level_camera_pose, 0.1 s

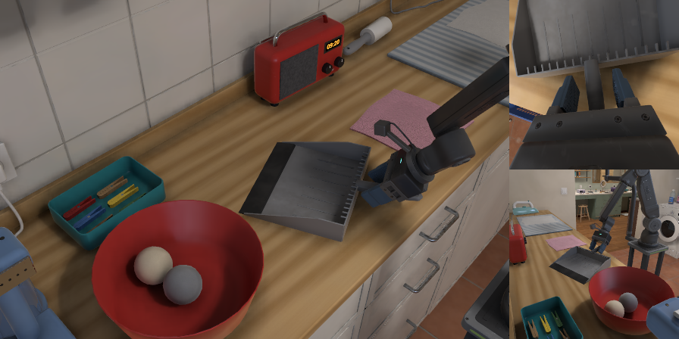R 235 745 758, -63 75 23, 36 1 93, 55. Camera 792, -1 68 74, 100 1 0
R559686439437575523536501593055

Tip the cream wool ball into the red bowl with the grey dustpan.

R559686439437574523536501593055
